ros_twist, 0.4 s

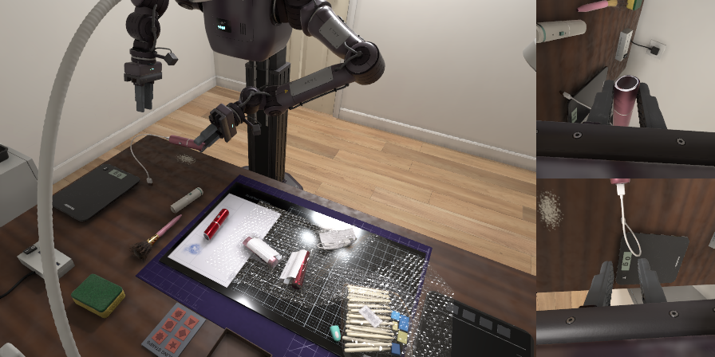R 541 -33 251, 27 0 -96, 94 23 26, 28. L 519 138 166, 91 -24 -33, 37 14 92, 25. Camera 1142 709 716, -68 -38 -63, -50 87 1

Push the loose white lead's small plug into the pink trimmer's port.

right_twist: {linear: {x: -0.001, y: 0.001, z: 0.000}, angular: {x: 0.00, y: 0.00, z: 0.00}}
right_gripper: {position: 0.028}
left_twist: {linear: {x: -0.050, y: 0.079, z: 0.057}, angular: {x: -0.02, y: 0.27, z: -0.14}}
left_gripper: {position: 0.000}
